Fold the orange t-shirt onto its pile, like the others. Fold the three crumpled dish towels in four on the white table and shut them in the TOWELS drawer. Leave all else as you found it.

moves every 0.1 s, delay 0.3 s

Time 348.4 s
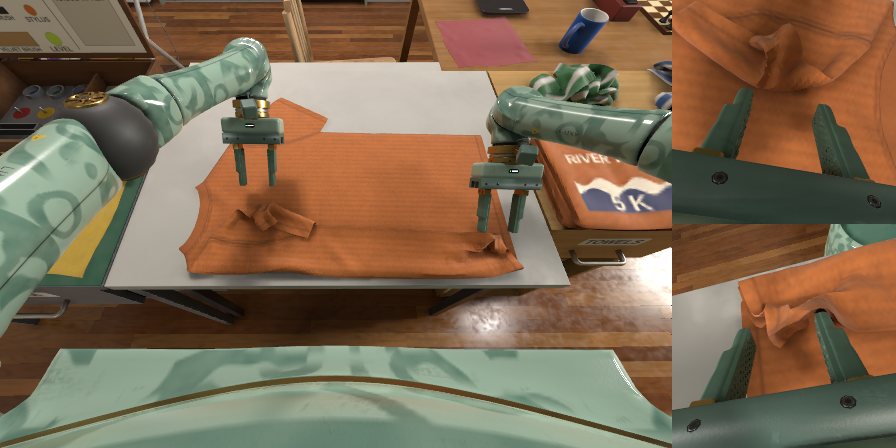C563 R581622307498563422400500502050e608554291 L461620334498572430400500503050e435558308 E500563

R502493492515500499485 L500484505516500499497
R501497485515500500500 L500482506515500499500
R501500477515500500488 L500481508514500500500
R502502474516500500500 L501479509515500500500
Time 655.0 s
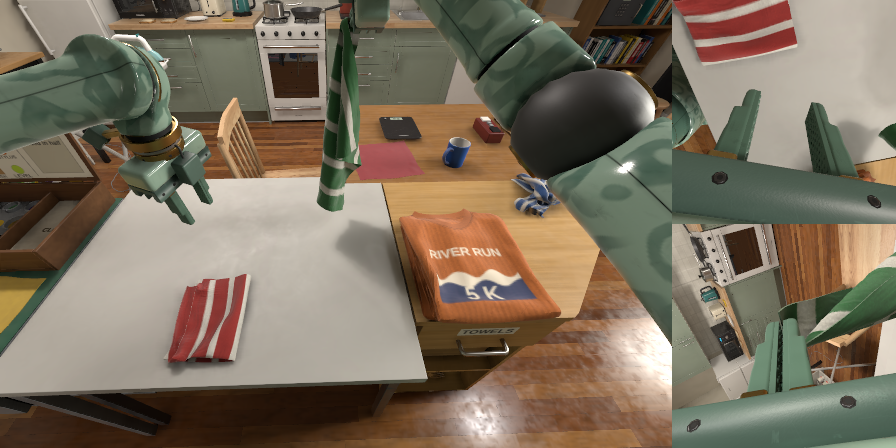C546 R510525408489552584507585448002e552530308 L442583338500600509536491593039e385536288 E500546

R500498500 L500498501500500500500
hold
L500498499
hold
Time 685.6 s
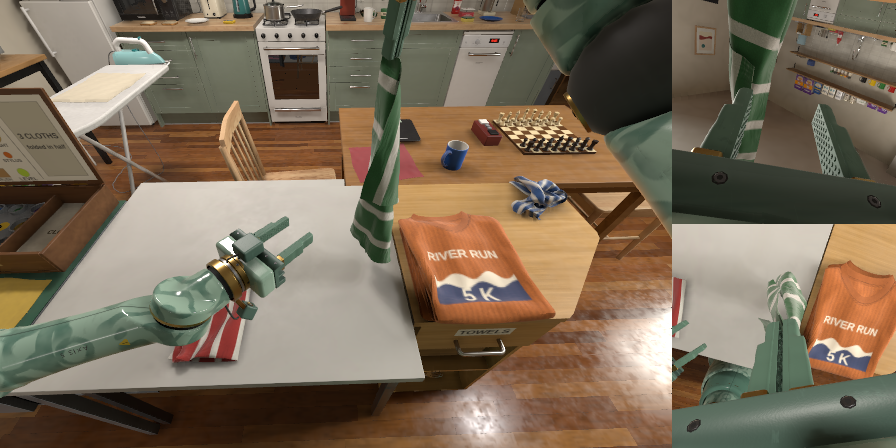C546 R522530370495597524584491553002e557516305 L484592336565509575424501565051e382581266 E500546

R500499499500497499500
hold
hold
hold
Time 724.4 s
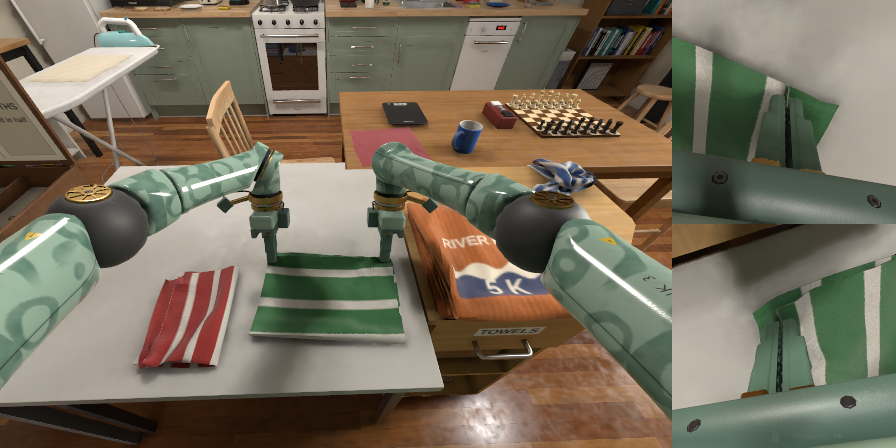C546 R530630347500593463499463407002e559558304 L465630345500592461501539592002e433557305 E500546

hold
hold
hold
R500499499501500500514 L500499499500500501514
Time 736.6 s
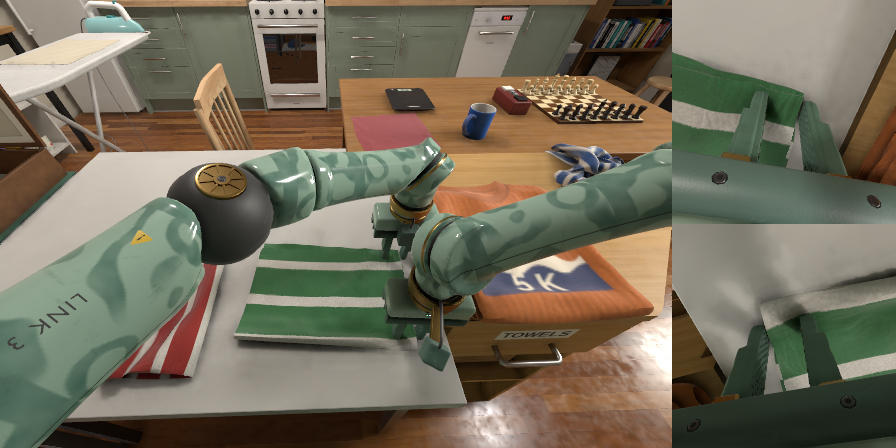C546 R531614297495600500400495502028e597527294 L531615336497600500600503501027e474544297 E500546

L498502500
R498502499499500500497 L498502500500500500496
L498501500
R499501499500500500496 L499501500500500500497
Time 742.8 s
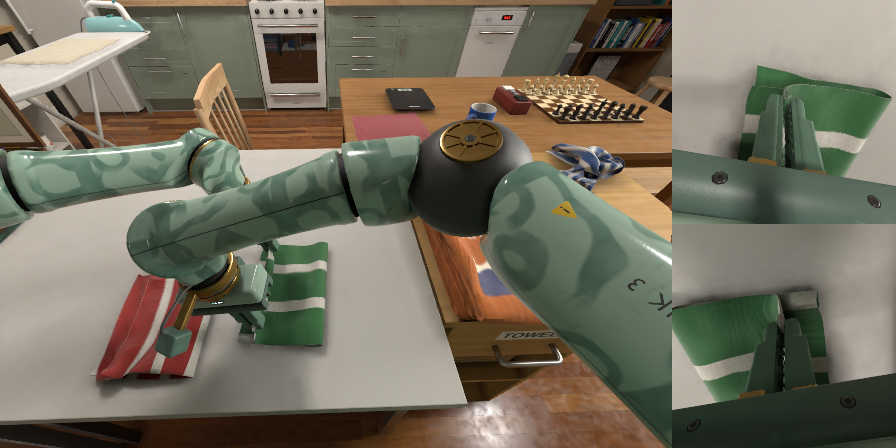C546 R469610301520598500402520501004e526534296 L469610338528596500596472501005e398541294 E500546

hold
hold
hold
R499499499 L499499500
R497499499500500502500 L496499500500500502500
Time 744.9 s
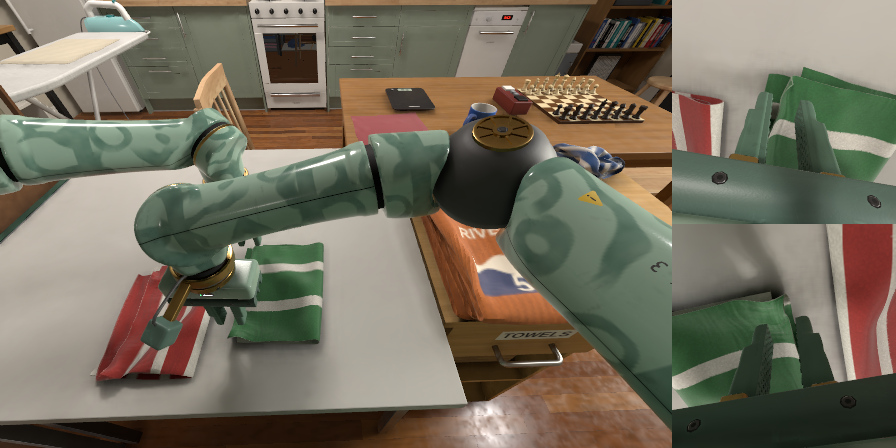C546 R460605300496600500400496499021e532534299 L459605338501600500600499504021e402532295 E500546

R509483498501498500500 L499483500500496501500
R510482498500498500500 L499481500500496502500
R510483498499498499500 L499482500500496502500
R509487498500498499500 L500486500
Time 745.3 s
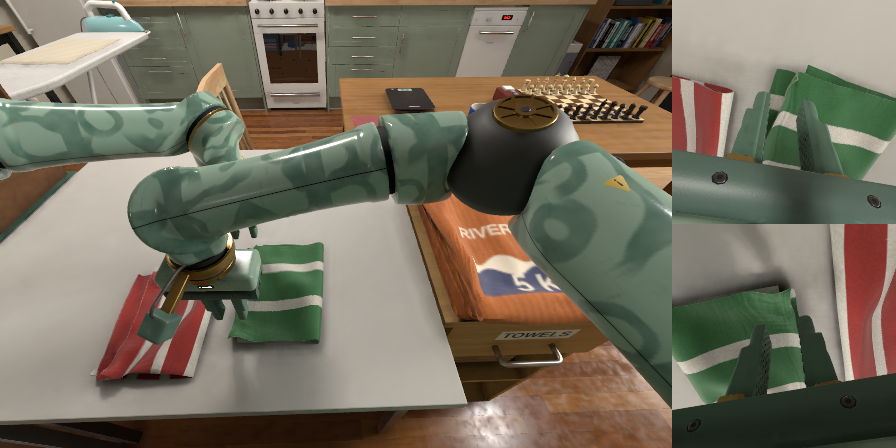C546 R462599300496600500400496496024e535530299 L458599339499600500600501510024e402528295 E500546

R506492498 L500492500500498501500
L500496500
L500499499500500500500
R500499500
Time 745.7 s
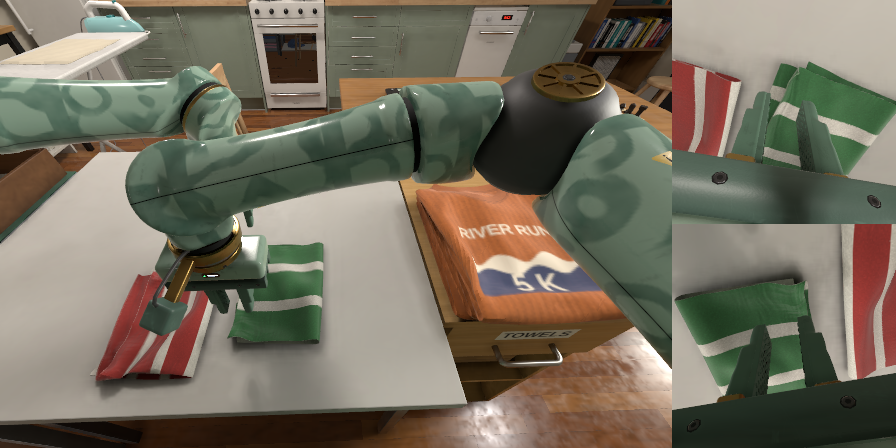C546 R466592299496600500400496493024e539525300 L457592339497600500599503515024e402524294 E500546

hold
hold
R511496501501498500503 L498496496501496500503
R523491502503495499504 L495492492501492499504
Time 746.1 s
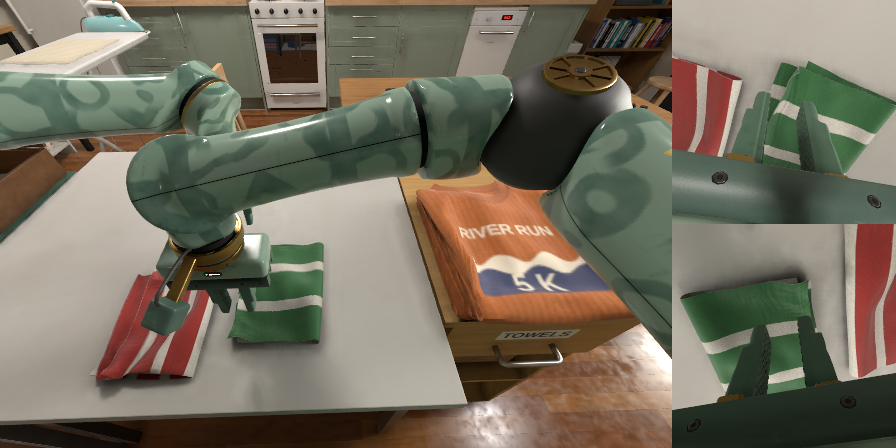C546 R467592299496600501400496493024e540525300 L457592339496600500599504516024e403524294 E500546

R535486503504492498500 L493487487502489498500
R543484504505490497500 L492485484503486498500
R547483505506490497500 L492484484503484498500
R549483505506490497503e545489499 L492484484503484497503
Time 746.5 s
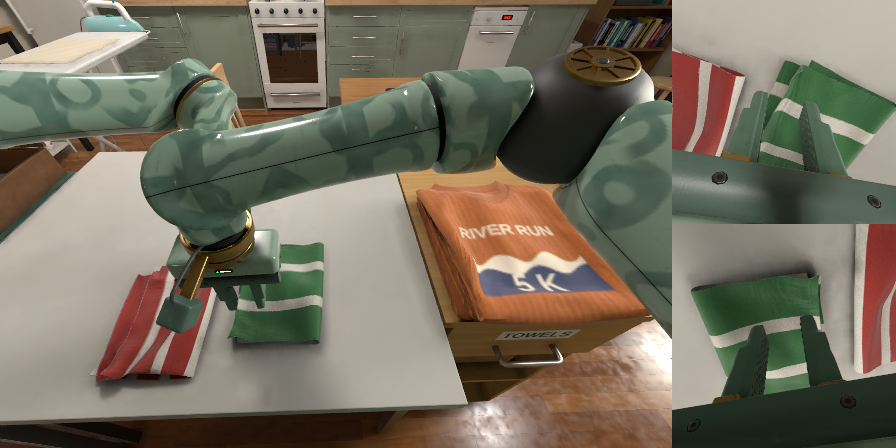C546 R471590299497600502401497489028e544523300 L456590338497600501598503521028e401523293 E500546

R549483505505490497500 L491484484503485497500
R548482505505489496500 L491484483503485498500
R548482504506489496500 L491484483502484498500
R548483504506490496503 L491484484503484497504
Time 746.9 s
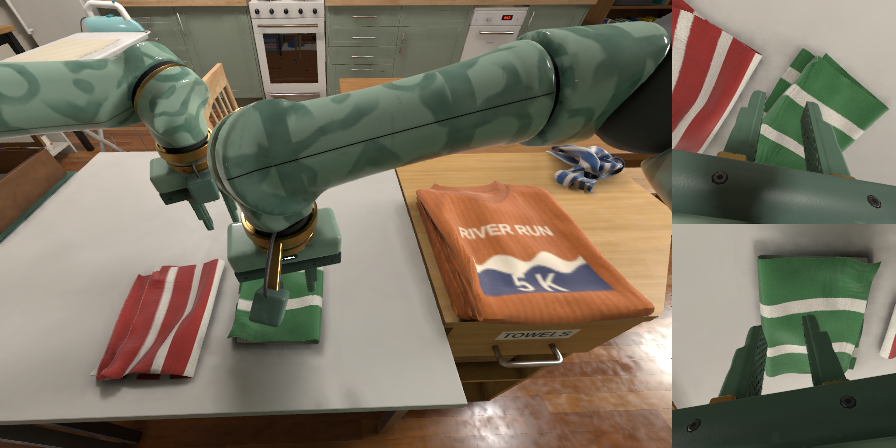C546 R490583301499599510403501475031e561517301 L453584331499600505591498542031e393521288 E500546

R548483505506490496500 L491484484503485497500
R549482505506490496500e548500482 L491484484502485498500
R549482505505490497500e550502478 L491484483502484498500
R549483505505490497504e547504475 L491484483503484498503
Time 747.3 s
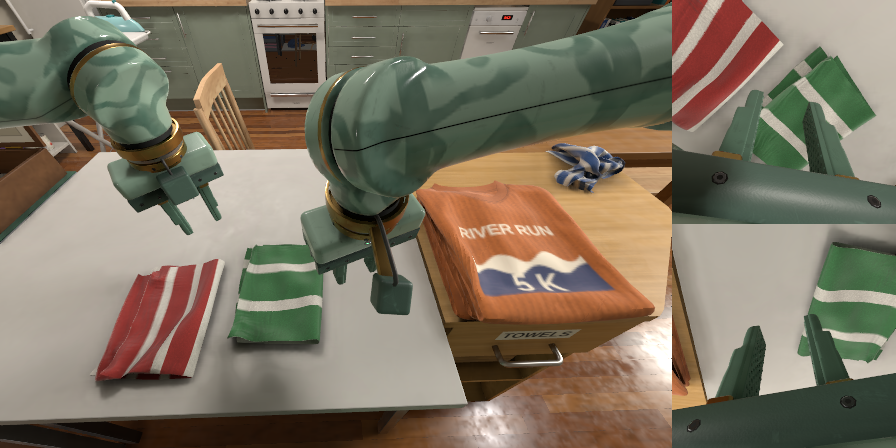C546 R510576303501598518408508461034e581513296 L448577325501600510579493561035e386520281 E500546

R548482505506489496500 L491484483503484498500
R549482505506489496500 L491484484503484498500
R549482505506490496500 L491484484503485497500
R547484504505491496500 L491485484502486497500
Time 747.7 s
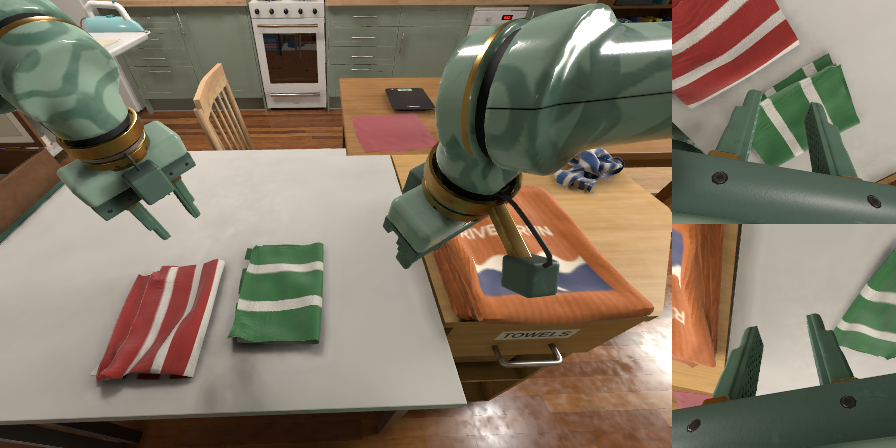C546 R530569305501596526415515449038e601514287 L444571318501599515562488577038e380519274 E500546

R538486504504492497500 L493487487501488498500
R527490503503494498503 L495491491501491499503
R514495502
L499499498
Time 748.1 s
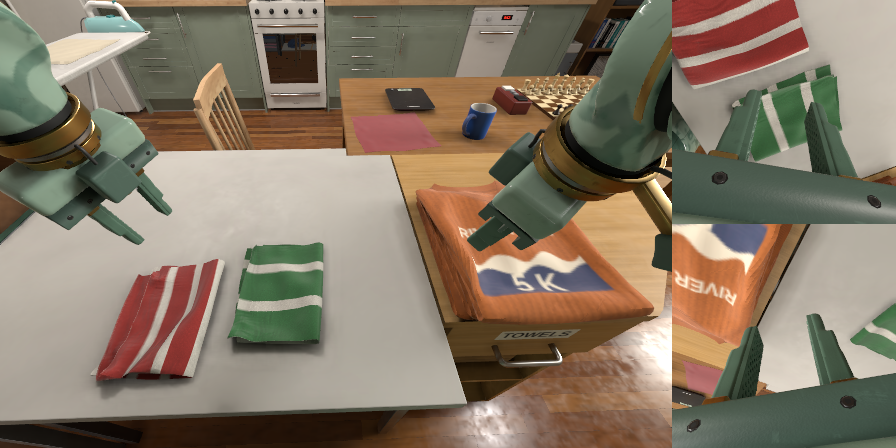C546 R549562307501594534425523438038e619518273 L440564312501598519543482588038e375519268 E500546

hold
hold
R501500499
hold
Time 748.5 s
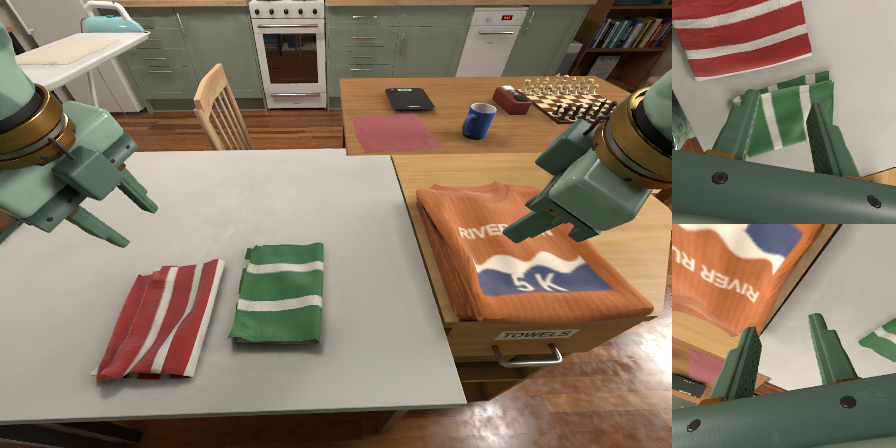C546 R557559308500593537428526435041e624520266 L439562309501598521536481591041e374518266 E500546

hold
hold
B500498500
B500491500
B501482500
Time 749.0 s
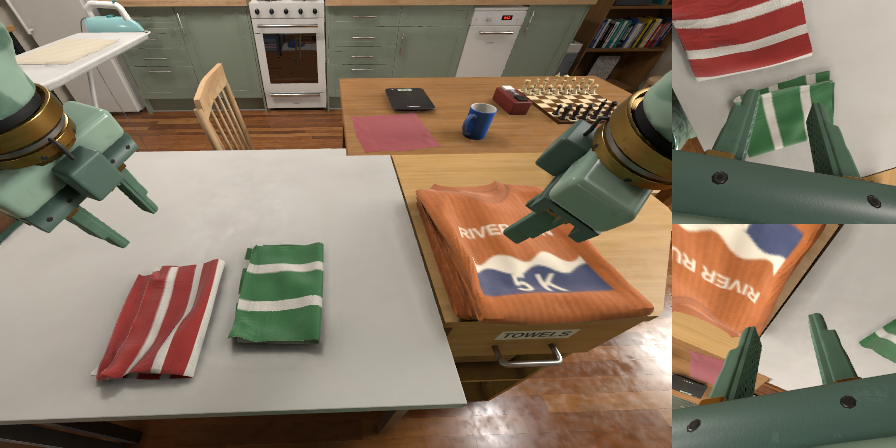C546 R557559308500593537428526435041e624520266 L439562309501598520536481591041e374518266 E500546

B502472500
R502500500 L502499500 B502463499
B502454499
B503448499
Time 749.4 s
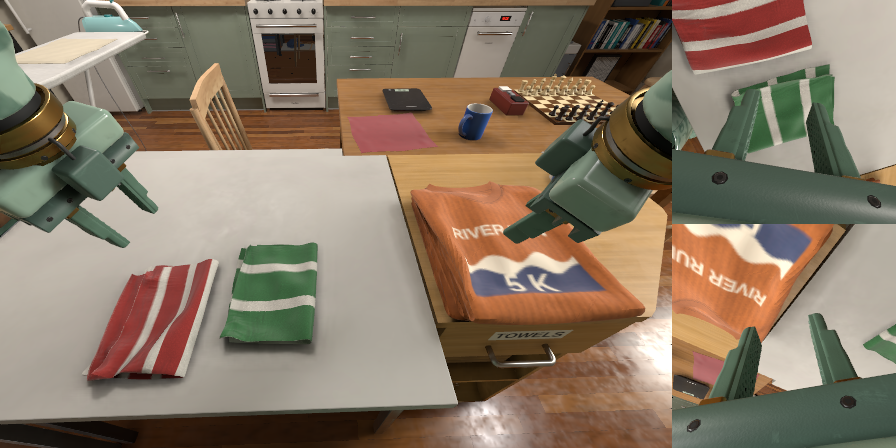C546 R557559308501593537428526435041e623520266 L439562309501598520536481591041e373518266 E500546

B503442500
B503438499
B503435499
B504433499
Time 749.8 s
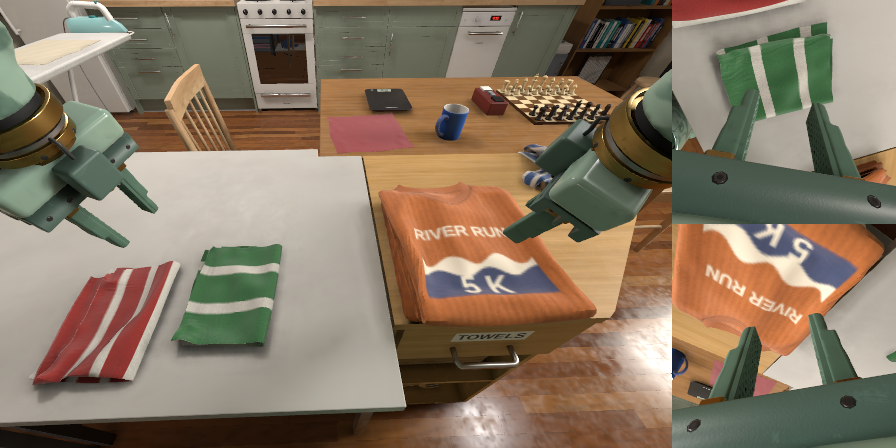C546 R557559308500593537428526435041e621520266 L439562310501598520536481591041e371518266 E500546

B504433500
B504436499
B503438499
B503443499
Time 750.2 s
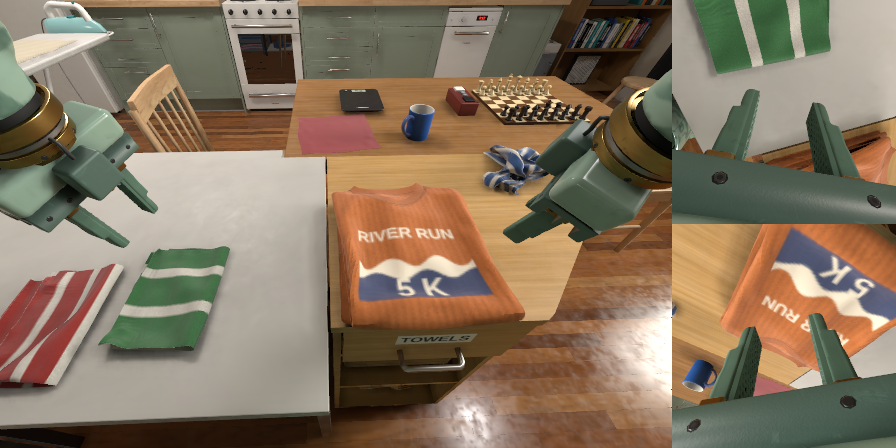C546 R557559308500593537428526435041e620520266 L439562310501598520536481591041e371518266 E500546

B503450500
B502457499
B502465499
B501474500
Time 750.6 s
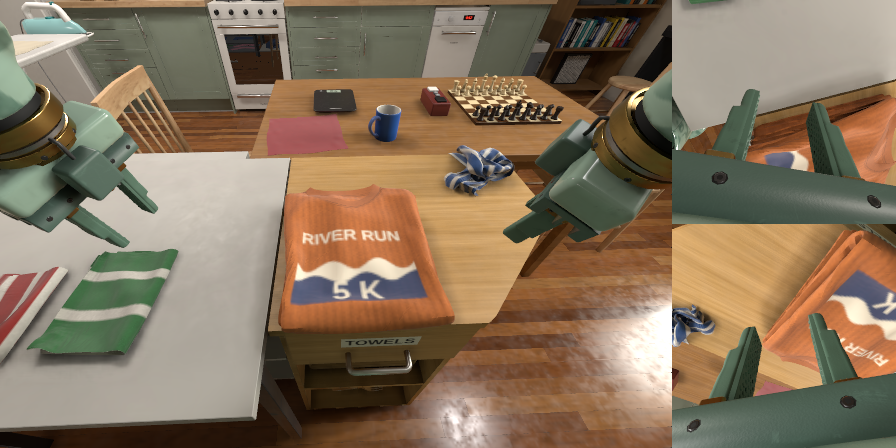C546 R557559308500593537428526435041e621520266 L439562310500598520536481591041e371518266 E500546

B501483500
B501492500
B503492500
B507484500
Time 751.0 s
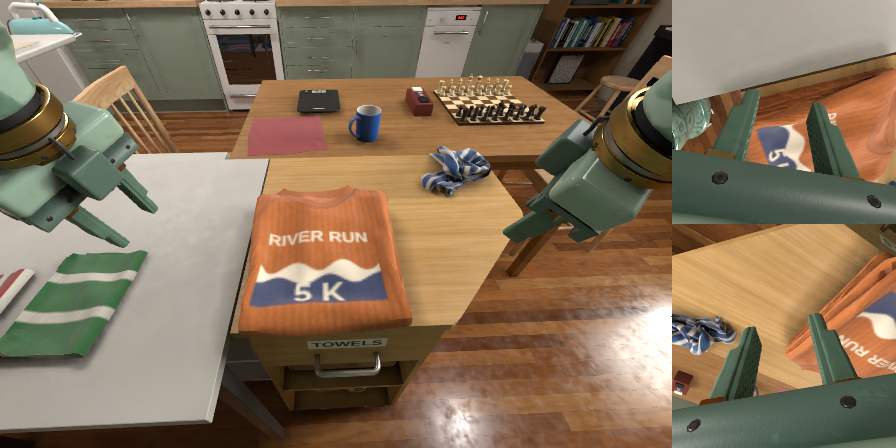C546 R557559308500593537428526435041e623520266 L439562309500598520536481591041e373518266 E500546

B512471500
B517460500
B520453500
B522450501
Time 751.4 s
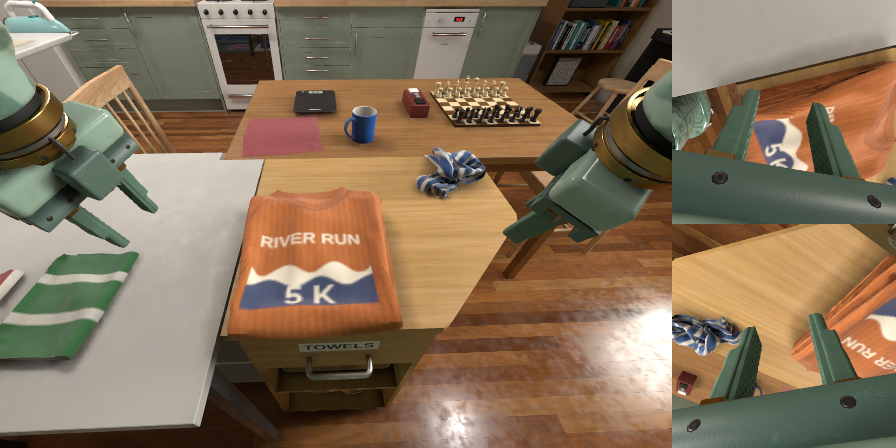C546 R557559308501593537428526435041e624520266 L439562310501598521536480591041e374518265 E500546

B521451501
B520454500
B516462500
B512472500
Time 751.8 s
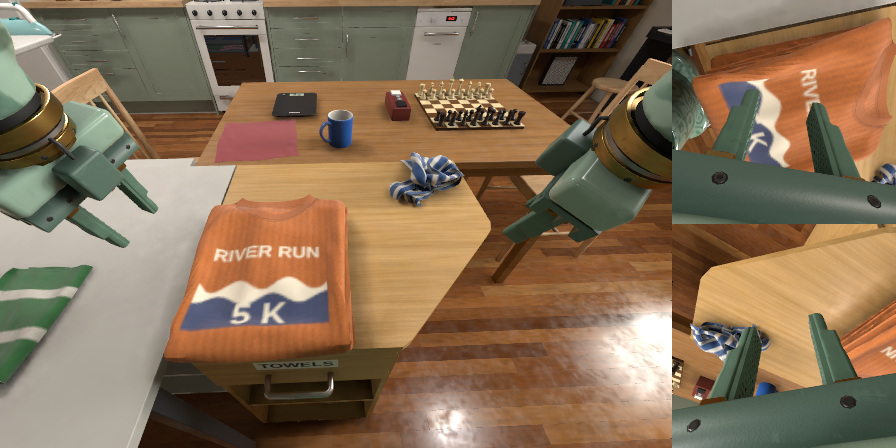C546 R557559308500593537428526435041e621520265 L439562309501598520536481591041e372518265 E500546

B506485500
hold
hold
hold
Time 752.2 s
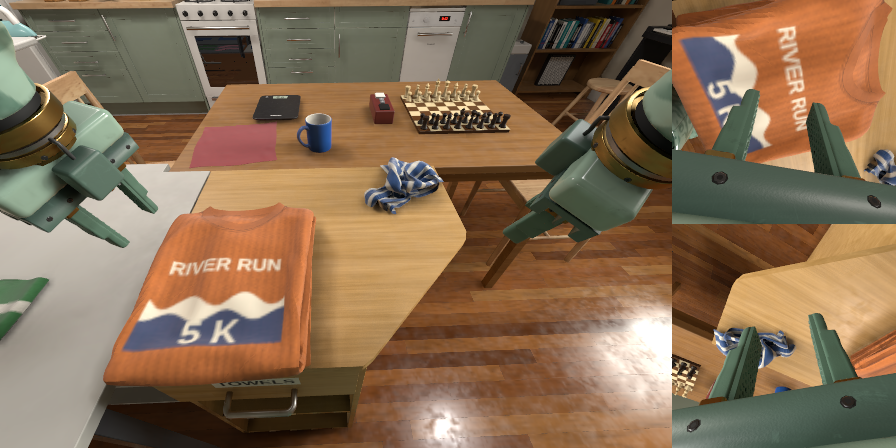C546 R557559308500593537428526435041e623520266 L439562309500598520536481591041e373518265 E500546

hold
hold
hold
hold
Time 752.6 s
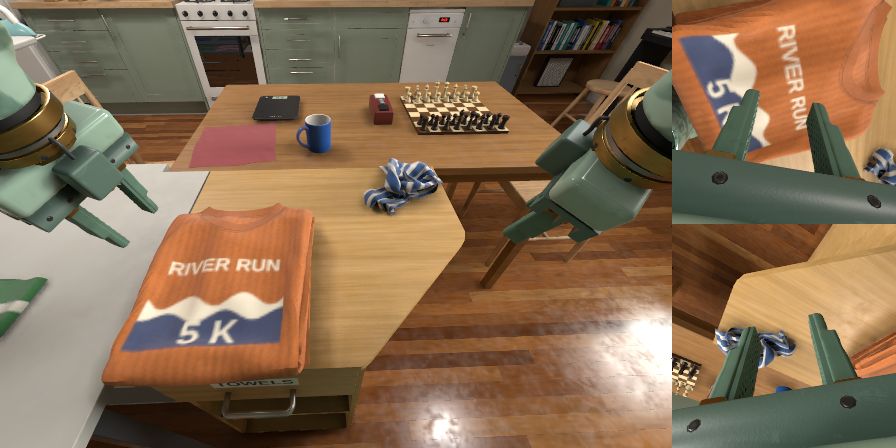C546 R557559308500593537428526435041e624520266 L439562310501598520536481591041e374518266 E500546

R496501510500503501500
R491502521499506502497
R485505532498508503500
R483507539498510504500
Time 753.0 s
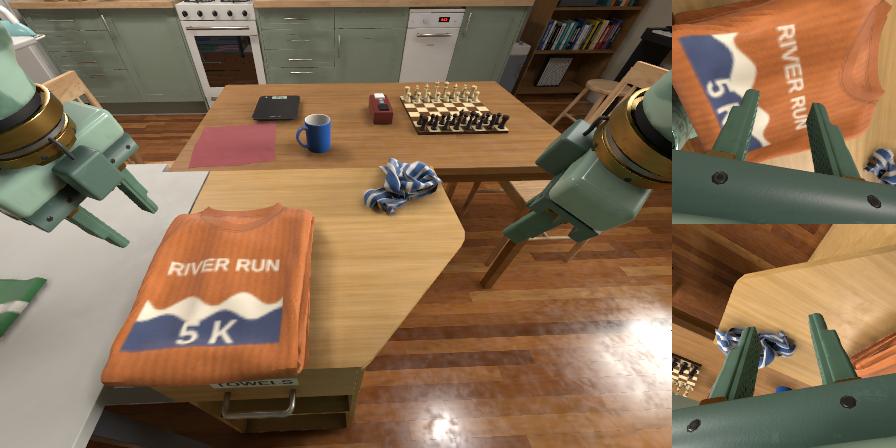C546 R557559308500593537428526435041e624520266 L439562310501598520536481591041e374518266 E500546

R483511541499511504500
R483513540499512504500
R484515538499512504500
R485516536499512504496
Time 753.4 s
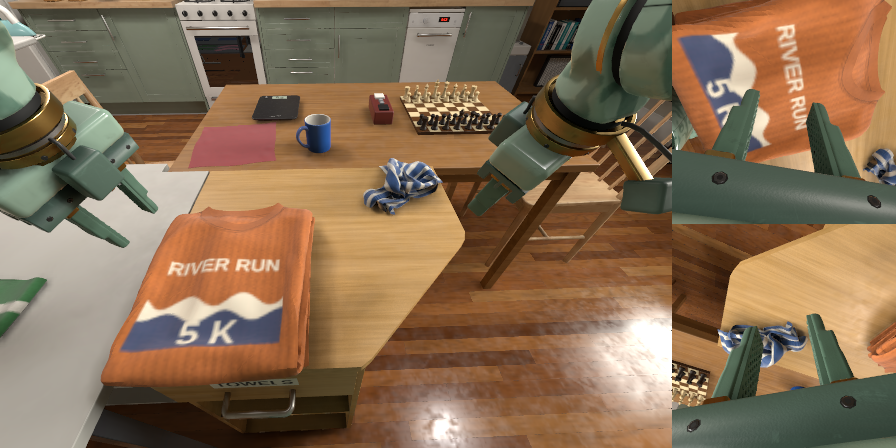C546 R551562323501594534419520445038e617520275 L439562309501598520536481591041e374518266 E500546

R486518534499511505500
R487520533499511505500
R489521532499512504500
R489522530499512504500
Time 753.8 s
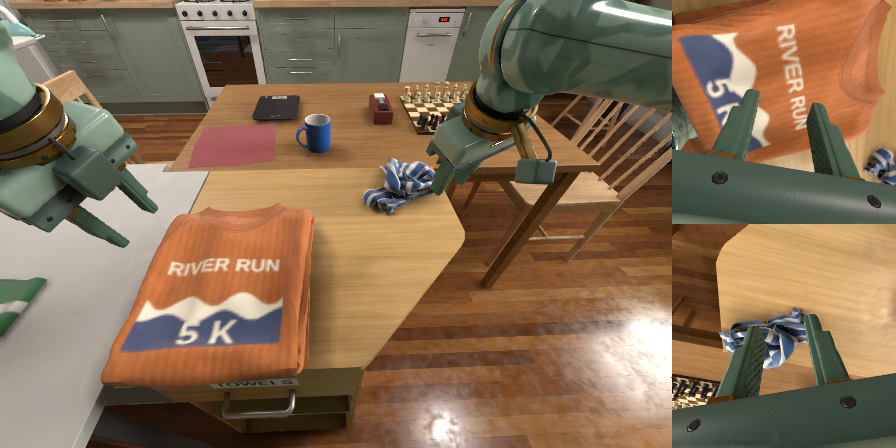C546 R544569339502595531410515459034e607523286 L439562309500598520536481591041e374518266 E500546

R490522528498511504500
R491524527498511504496
R492527525498511504500
R493530523498511504500
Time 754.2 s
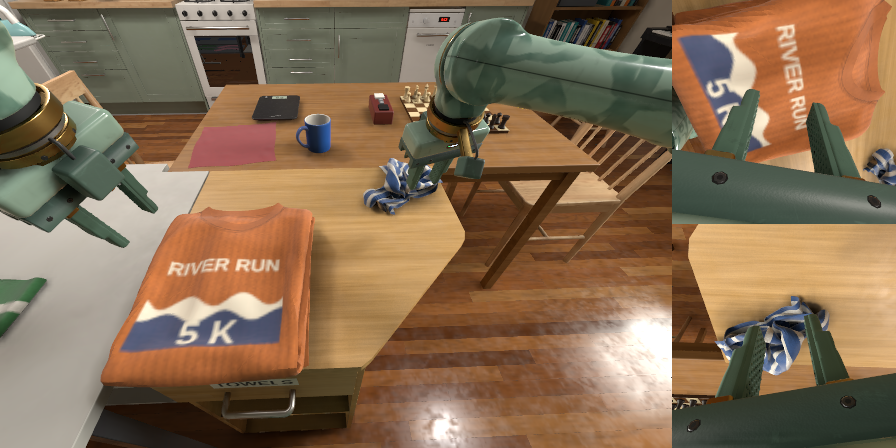C546 R540578352501596528404508475034e598528293 L439562309501598520536481591041e374518266 E500546

R494534521497511503500
R495536519497510503500
R496531515498508502500
R498522510499506501500
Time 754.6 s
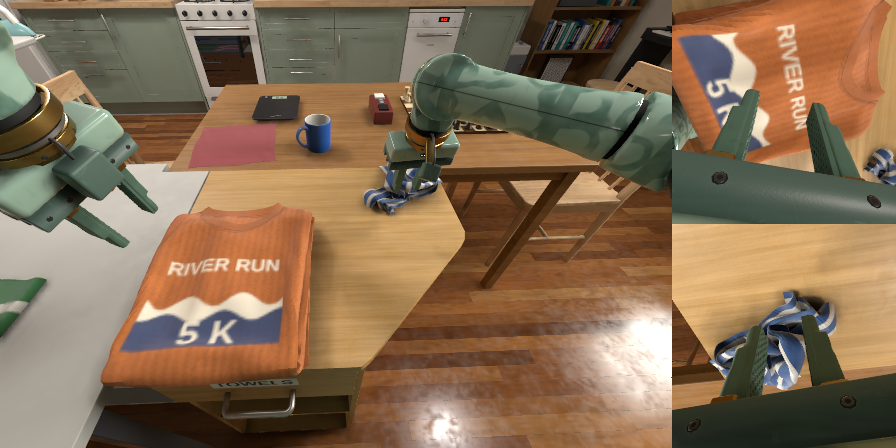C546 R537590362500597524401503490030e589535298 L439562309501598520536481591041e374518266 E500546

R499511504500503501500
hold
hold
hold
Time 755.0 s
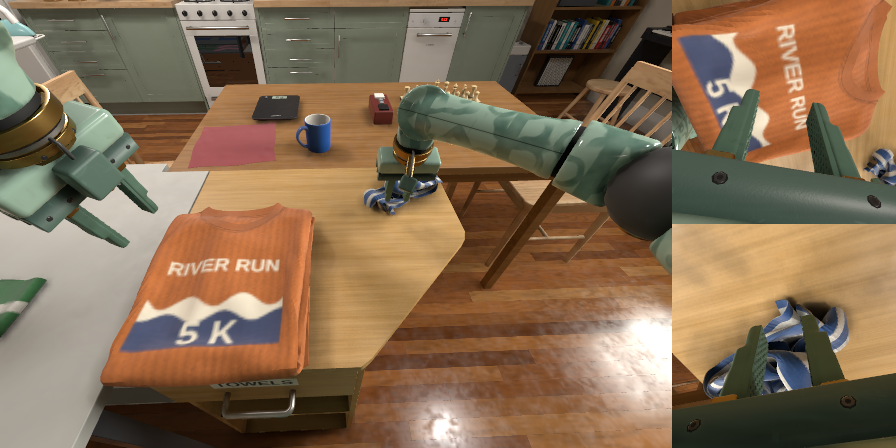C546 R535602368501598520400500501030e581542301 L439562309501598520536481591041e374518266 E500546

R500502500
R500506501500500500497
R500509501
R501511502
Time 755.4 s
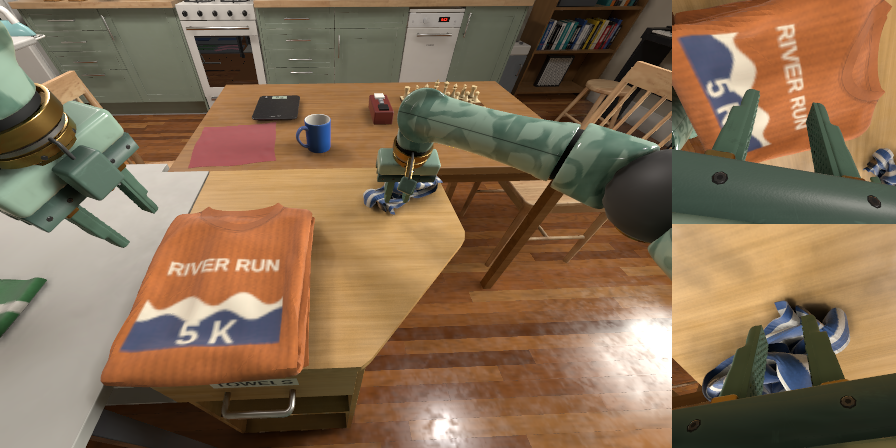C546 R535602368500598521400500501030e581543301 L439562309501598520536481591041e374518266 E500546

R501513502
R501513502
R500513502
R501512502
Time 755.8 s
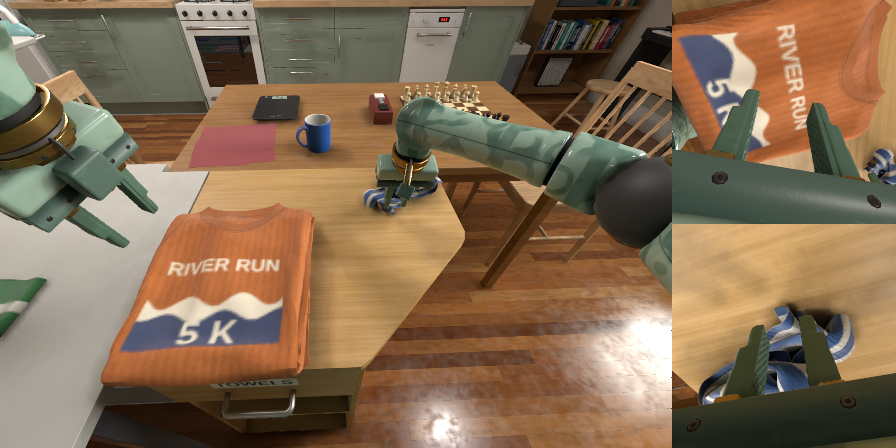C546 R536607369500598521400500501027e580545301 L439562309501598520536481591041e374518266 E500546

R501509501
R500506500
R500503500
hold
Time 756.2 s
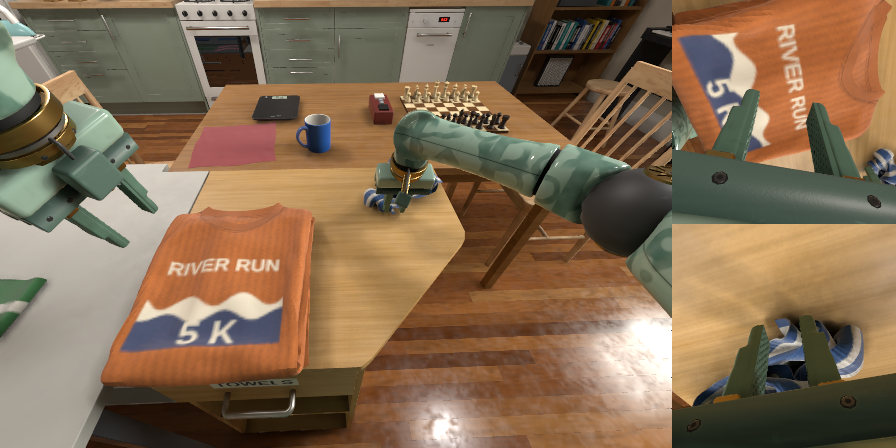C546 R536612370500598520400500501027e578548301 L439562309501598520536481591041e374518266 E500546

hold
hold
R500499500500500500494
hold
hold
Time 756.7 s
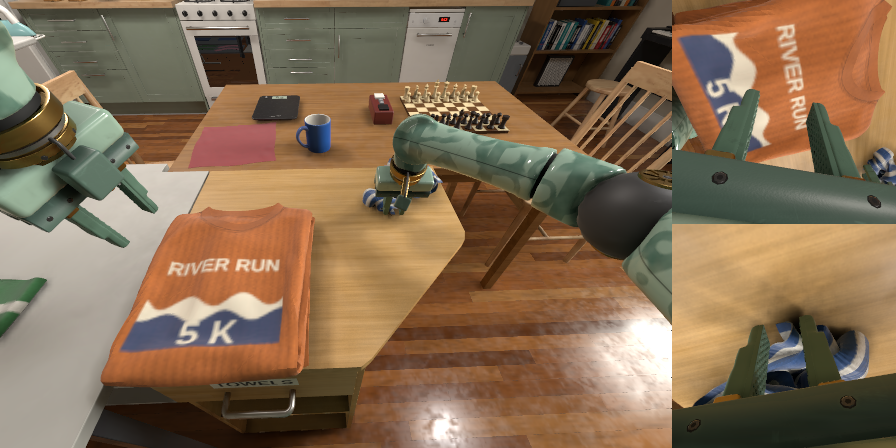C546 R536614370500598521400500501027e578549301 L439562309501598520536481591041e374518266 E500546

R500499499
R500499499501500500495
hold
hold
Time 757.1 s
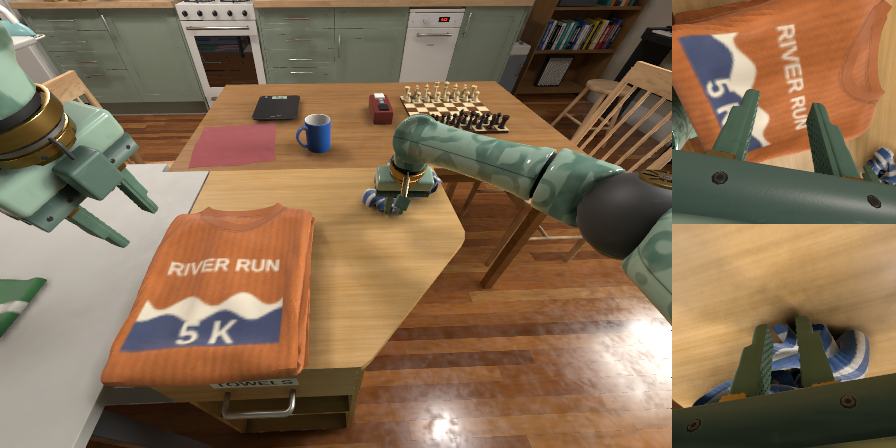C546 R536613370500598520400500501021e578549301 L439562309501598520536481591041e374518266 E500546

hold
R500499500500500500492
R500499500500500500492
R500499499500500500495
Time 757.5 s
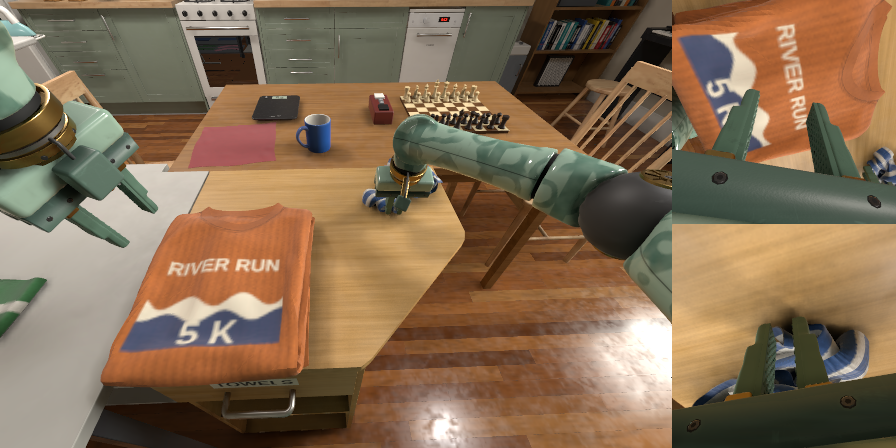C546 R536613370500598521400500501016e578549301 L439562309501598520536481591041e374518266 E500546

hold
hold
hold
hold
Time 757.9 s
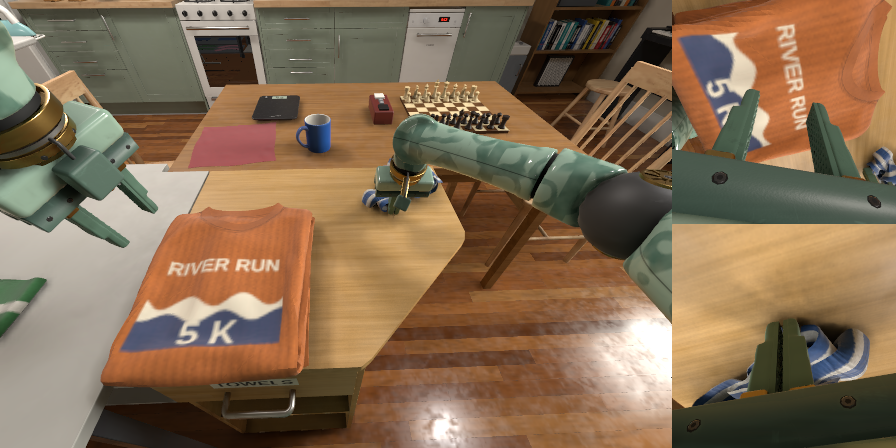C546 R536613370500598521400500501002e578549301 L439562309501598520536481591041e374518266 E500546

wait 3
R500495499
R499490498500499499500
R498484497501498499500
R498481496501498499500
R499479496501498500500
R498478496500497500500
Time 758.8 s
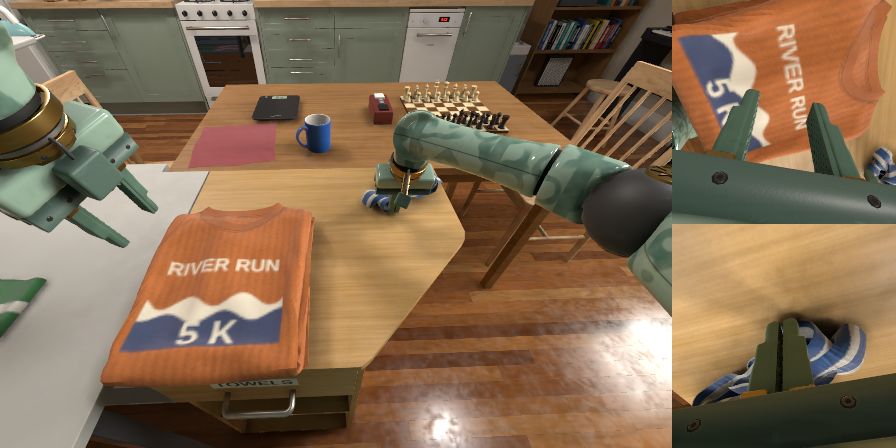C546 R536611370501598521400501500002e579548301 L439562309501598520536481591041e374518266 E500546

R497479496500497499500
R498479496501498499500
R498479496501498499500
R499479496501498500500
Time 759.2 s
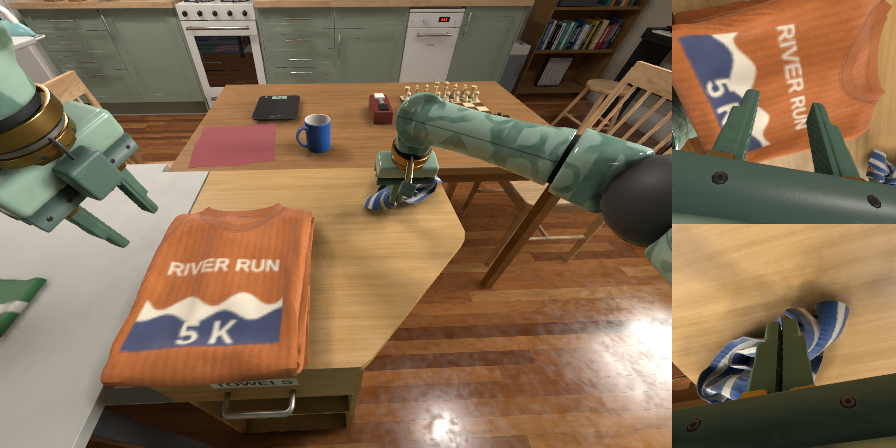C546 R535602368500597523400501496002e581544301 L439562309501598520536481591041e374518266 E500546

R498484496500498500500
R499489498
R499494499
hold
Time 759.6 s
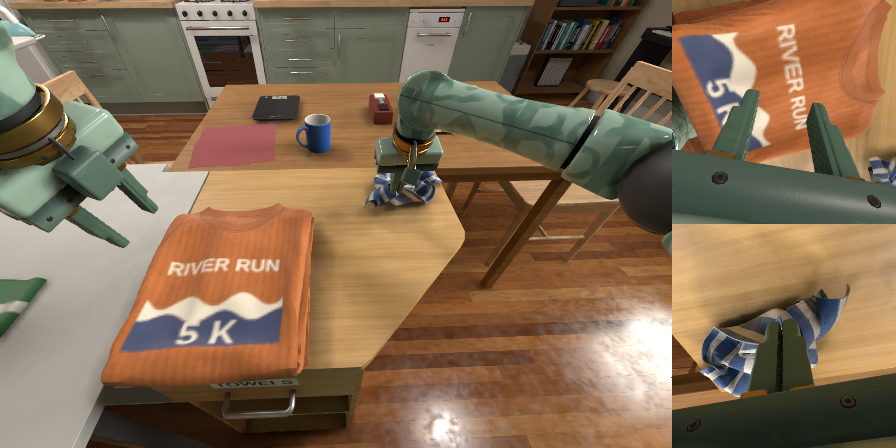C546 R534594367500597524400502493002e582540301 L439562309501598520536481591041e374518266 E500546

hold
hold
hold
hold
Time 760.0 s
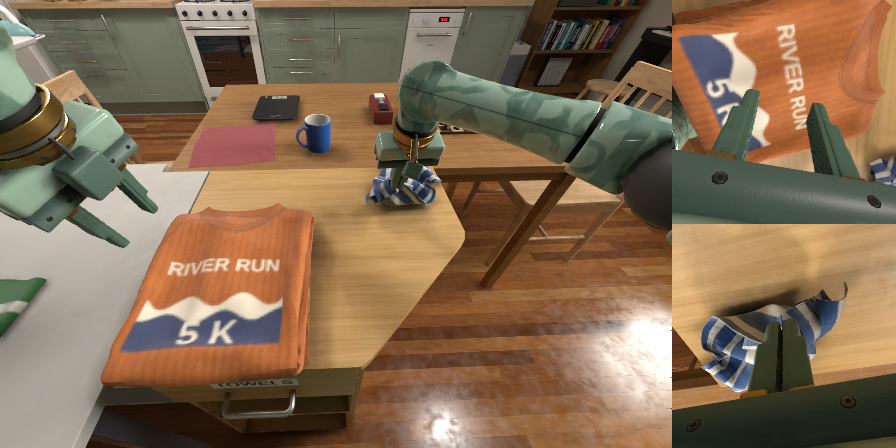C546 R534592367500597524400502493002e582538301 L439562309501598520536481591041e374518266 E500546

hold
R500491497501498499500
R500482495502495498500
R501473493502493498500
R501468491501492498500
R500465490501492498500
R500466489502491497500
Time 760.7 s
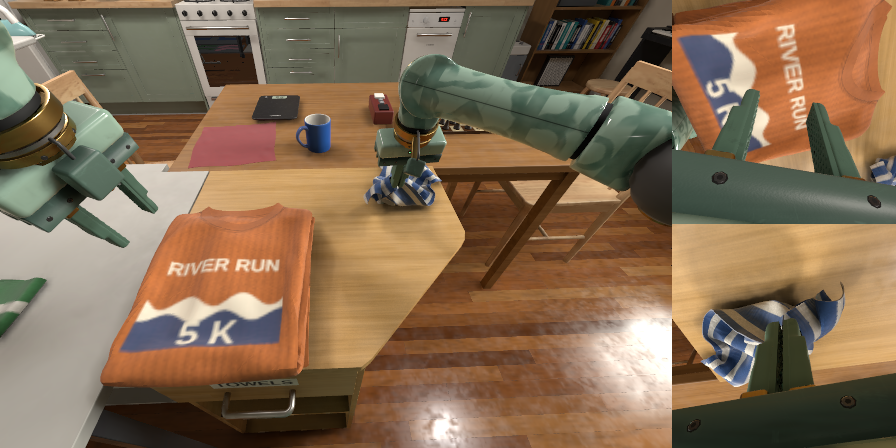C546 R534588366501597525401504490002e583536300 L439562309501598520536481591041e374518266 E500546

R500467488502491497500
R500466488502491498500
R500466487502491498500
R500468486502492497500
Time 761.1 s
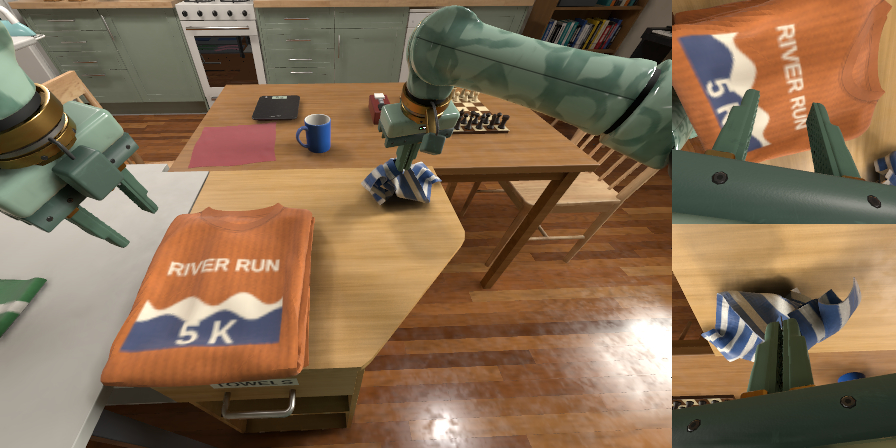C546 R534575362501596527403507478002e586529299 L439562309501598520536481591041e374518266 E500546

R500468486501492497500
R500469486501491497500
R499469485501489497500
R497469483502488496500
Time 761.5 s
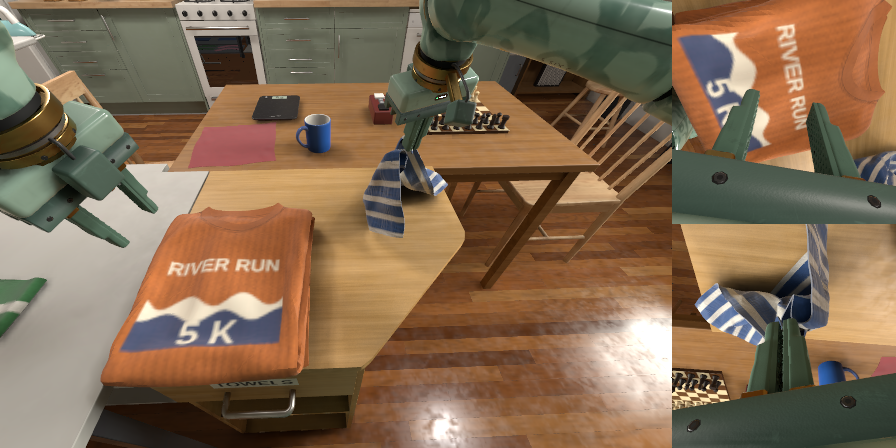C546 R534561357500595531407511466002e589522296 L439562309501598520536481591041e374518266 E500546

R495469482502487496500
R493470482501488495500
R493471481501488495500
R492472481501488496500
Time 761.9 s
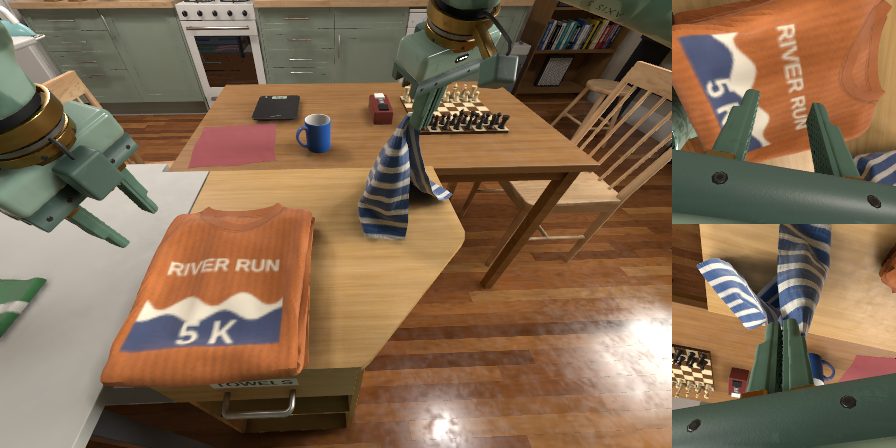C546 R533548351500595533413516453002e590515294 L439562309501598520536481591041e374518266 E500546

R493478484501490497500
R495484488500493498500
R497492494
R499497498500499499500
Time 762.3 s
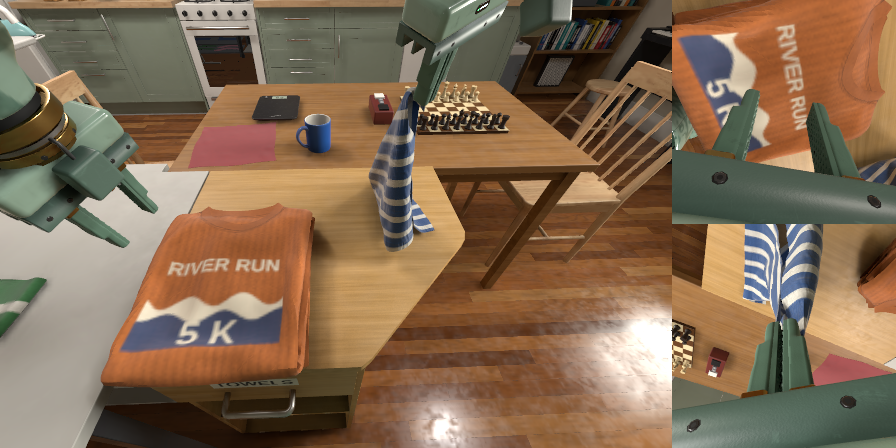C546 R530536343500594534424523439002e589507291 L439562309501598520536481591041e374518266 E500546

hold
hold
hold
hold
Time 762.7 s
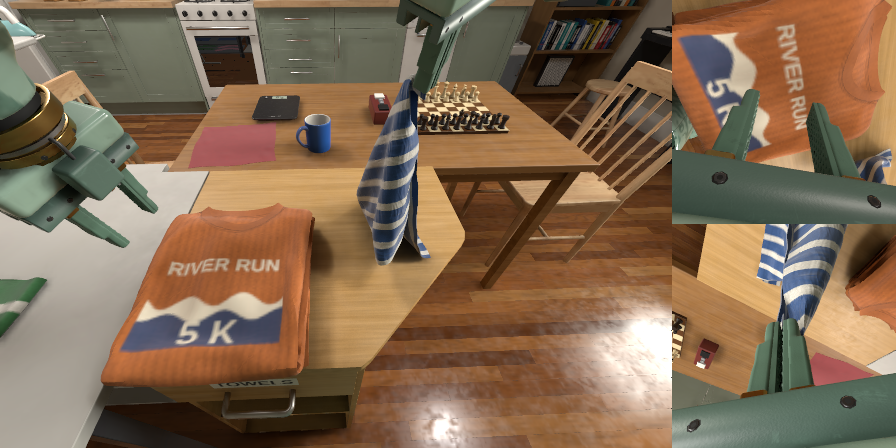C546 R528532340500594534429524434002e588504290 L439562309501598520536481591041e374518266 E500546

hold
R500499499 L500499499
R500496499e500494497 L500496499
R500491498e501488494 L500492499e501497499
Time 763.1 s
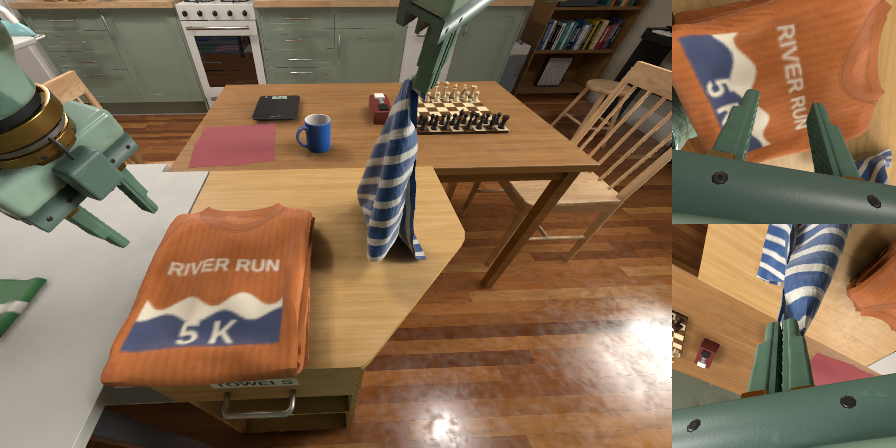C546 R528532340501594535429525434002e588504290 L439562309501598520536481591041e374518266 E500546

R500486497e500484492 L500487498e501495500
R500484498501500500500e499482492 L500484498e501491499
R500480499e498479492 L500480499501500500500e502486498
R500476499e497476491 L500476499e502482497
